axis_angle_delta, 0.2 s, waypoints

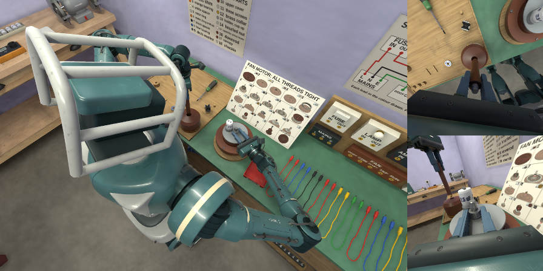R 449 -54 132, 29 95 -7, 96 -29 0, 25. L 389 215 255, -1 0 -100, -58 -81 0, 23. Base. Camera -10 -288 928, 36 37 -85, 67 -74 -3

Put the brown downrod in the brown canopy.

right position: 0.0 0.0 0.0; rotation: 0.52 -0.40 -0.75 0.1; gripper: 1.5
left position: -0.1 0.4 -0.5; rotation: 0.00 0.01 -1.00 3.1; gripper: 1.1
base: 0.0 0.0 0.0
